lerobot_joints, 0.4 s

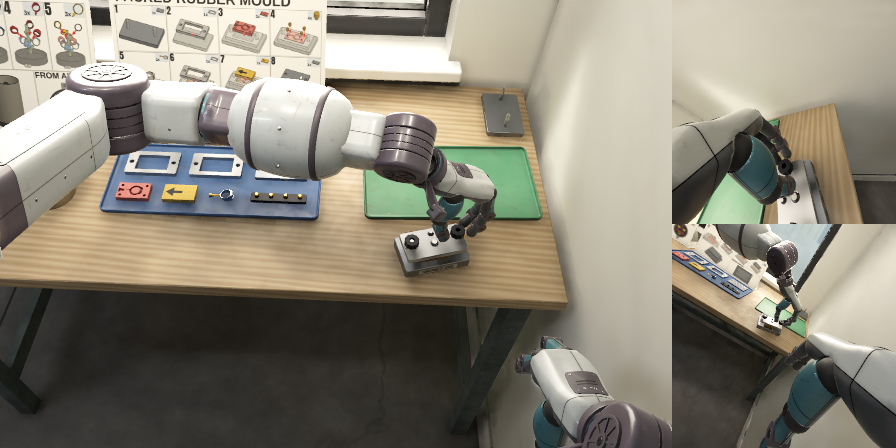R joints 92 12 -65 82 78 -71 -21, 738 199 175, 0 0 -100, 14 99 0, 119, tips 21 -14 152, 30 130 154, 6 130 155. L joints 48 68 -27 98 46 -63 45, 719 575 69, 0 -2 -100, -93 -38 1, 29, tips 21 -33 153, 33 -83 154, 9 -83 154. Torso joints 471. Base. Camera 475 -55 916, 3 61 -79, 100 -4 1
{"right_j1.pos": 92.1, "right_j2.pos": 12.0, "right_j3.pos": -64.6, "right_j4.pos": 81.6, "right_j5.pos": 78.2, "right_j6.pos": -71.1, "right_j7.pos": -21.3, "right_grip.pos": 100, "right_thumb_x.pos": 21.3, "right_thumb_y.pos": -13.6, "right_thumb_z.pos": 151.9, "right_index_x.pos": 29.9, "right_index_y.pos": 129.6, "right_index_z.pos": 153.6, "right_middle_x.pos": 5.8, "right_middle_y.pos": 130.3, "right_middle_z.pos": 154.5, "left_j1.pos": 48.3, "left_j2.pos": 68.3, "left_j3.pos": -27.2, "left_j4.pos": 97.6, "left_j5.pos": 46.0, "left_j6.pos": -63.1, "left_j7.pos": 45.0, "left_grip.pos": 25, "left_thumb_x.pos": 21.2, "left_thumb_y.pos": -33.1, "left_thumb_z.pos": 153.0, "left_index_x.pos": 33.4, "left_index_y.pos": -82.6, "left_index_z.pos": 154.4, "left_middle_x.pos": 8.9, "left_middle_y.pos": -82.8, "left_middle_z.pos": 154.5, "t1.pos": 470.7, "forward.pos": 0.0, "left.pos": 0.0, "turn_left.pos": 0.0}

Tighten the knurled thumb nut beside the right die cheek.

{"right_j1.pos": 92.0, "right_j2.pos": 12.0, "right_j3.pos": -64.6, "right_j4.pos": 81.5, "right_j5.pos": 78.2, "right_j6.pos": -71.1, "right_j7.pos": -21.4, "right_grip.pos": 100, "right_thumb_x.pos": 21.2, "right_thumb_y.pos": -13.5, "right_thumb_z.pos": 151.9, "right_index_x.pos": 30.0, "right_index_y.pos": 129.5, "right_index_z.pos": 153.6, "right_middle_x.pos": 5.7, "right_middle_y.pos": 130.2, "right_middle_z.pos": 154.5, "left_j1.pos": 55.3, "left_j2.pos": 57.0, "left_j3.pos": -29.2, "left_j4.pos": 96.3, "left_j5.pos": 25.3, "left_j6.pos": -95.7, "left_j7.pos": 83.2, "left_grip.pos": 22, "left_thumb_x.pos": 21.2, "left_thumb_y.pos": -36.1, "left_thumb_z.pos": 153.0, "left_index_x.pos": 33.4, "left_index_y.pos": -80.5, "left_index_z.pos": 154.4, "left_middle_x.pos": 8.9, "left_middle_y.pos": -79.8, "left_middle_z.pos": 154.5, "t1.pos": 471.3, "forward.pos": 0.1, "left.pos": 0.0, "turn_left.pos": 0.0}
